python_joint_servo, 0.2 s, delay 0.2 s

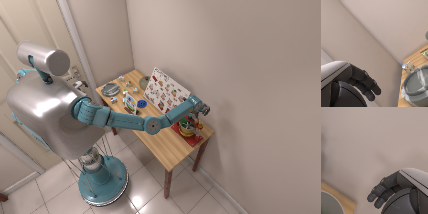R joints 49 51 -12 49 41 -64 4, 539 -635 267, -1 1 -100, 89 -46 -2, 42, tips 17 18 126, 24 74 126, 6 75 125. L joints -32 15 7 126 -6 -29 25, 362 328 160, 48 7 -88, -87 -13 -48, 41, tips 15 -19 125, 24 -75 125, 7 -75 126. Torso joints 452. Base. Camera -248 -805 1211, 56 35 -75, 53 -85 0
right.servo_j([0.853, 0.884, -0.214, 0.860, 0.717, -1.110, 0.062])
right.gripper.move(0.042)
right.move_thumb(0.017, 0.018, 0.126)
right.move_index(0.024, 0.074, 0.126)
right.move_middle(0.006, 0.075, 0.125)
left.servo_j([-0.550, 0.263, 0.128, 2.197, -0.102, -0.508, 0.432])
left.gripper.move(0.041)
left.move_thumb(0.015, -0.019, 0.125)
left.move_index(0.024, -0.075, 0.125)
left.move_middle(0.007, -0.075, 0.126)
torso.move(0.452)
base.move(0.000, 0.000, 0.000)

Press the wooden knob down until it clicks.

right.servo_j([0.851, 0.894, -0.208, 0.887, 0.717, -1.124, 0.073])
right.gripper.move(0.041)
right.move_thumb(0.015, 0.019, 0.125)
left.servo_j([-0.551, 0.264, 0.128, 2.195, -0.102, -0.506, 0.432])
left.move_index(0.023, -0.074, 0.125)
